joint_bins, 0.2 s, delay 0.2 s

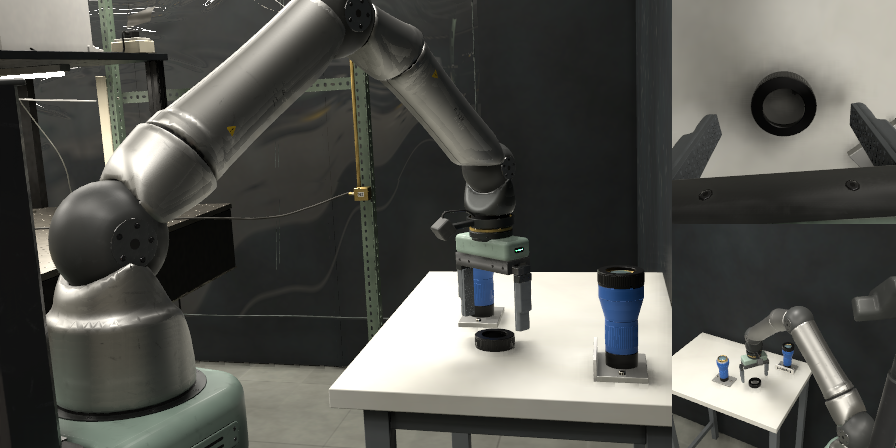R joints 19 50 2 83 -2 48 9, 615 -187 49, 0 0 -100, 44 90 0, 105. Torso joints 579. Base. Camera -572 -633 410, 85 51 -16, 50 -86 -7

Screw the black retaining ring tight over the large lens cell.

128 131 128 128 128 125 128 244 128 128 128 128
